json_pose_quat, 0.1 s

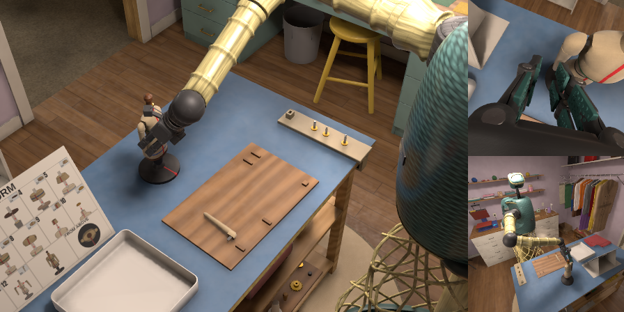R 814 -243 197, 56 -19 -81, -42 -90 -8, 24. Base. Camera 445 940 1400, 8 -69 -72, -100 -9 -2
{"arm": {"position": [0.814, -0.243, 0.197], "rotation": [0.027, 0.925, -0.220, 0.308], "gripper": 0.024}, "base": [0.000, 0.000, 0.000]}

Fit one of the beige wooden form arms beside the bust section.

{"arm": {"position": [0.827, -0.230, 0.218], "rotation": [0.029, 0.923, -0.229, 0.308]}}
